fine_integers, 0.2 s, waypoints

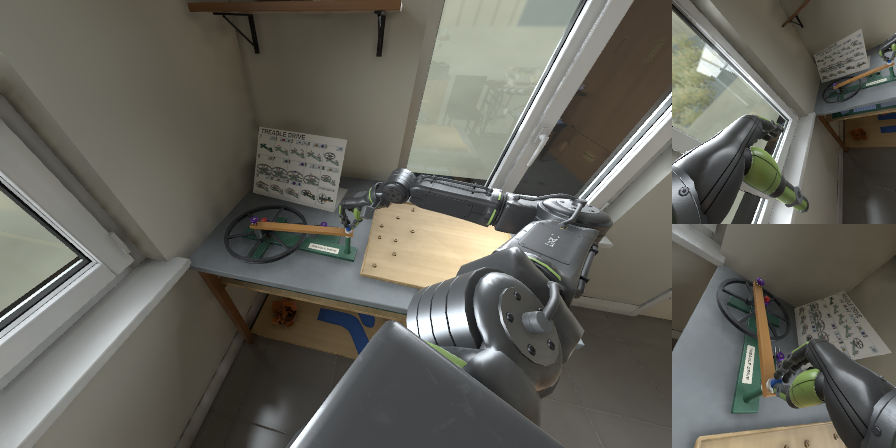R 390 -475 149, 11 -2 -99, 99 7 11, 4, tips 15 38 125, 24 56 125, 6 58 124, -10 40 66, -22 39 59. L 205 271 500, 24 -11 -97, -86 43 -26, 96, tips 15 12 123, 21 -106 124, 4 -106 125, -13 -107 122, -28 -104 102. Base. Head -48 42. Camera 75 -62 617, 50 -55 -67, -74 -67 0
39044,-47549,14908,20820,22197,937,422,1487,3777,12452,2373,5572,12513,638,5826,12444,-989,3987,6627,-2156,3921,5934,20477,27120,49950,-15704,25299,-3279,9600,1505,1201,12308,2111,-10567,12423,397,-10620,12530,-1256,-10690,12154,-2816,-10437,10222,0,0,0,-8364,7338

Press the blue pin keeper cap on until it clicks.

38191,-47195,13340,20964,22501,1290,244,1494,3749,12461,2373,5561,12512,646,5387,12540,-990,3988,6641,-2121,3923,5890,20503,27085,49952,-15704,25298,-3266,9600,1503,1196,12309,2112,-10564,12425,397,-10617,12530,-1257,-10691,12154,-2817,-10435,10223,-9,9,2,-8359,7339
